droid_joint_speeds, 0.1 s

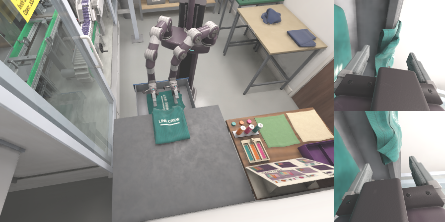R joints 8 89 28 61 -32 -80 -89, 592 -145 143, 90 40 -15, 13 6 99, 88. L joints -44 89 28 55 70 -79 84, 516 31 145, 90 40 -15, 13 7 99, 88. Torso joints 828. Base. Camera 1328 173 1302, -50 -14 -85, -26 97 -1

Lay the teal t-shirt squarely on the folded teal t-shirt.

[0.01, 0.05, -0.04, -0.06, -0.01, 0.03, 0.02, 0.07, 0.01, 0.01, 0.00, -0.01, -0.01, 0.00, 0.00, 0.07, -0.001, 0.000, 0.000, 0.00]
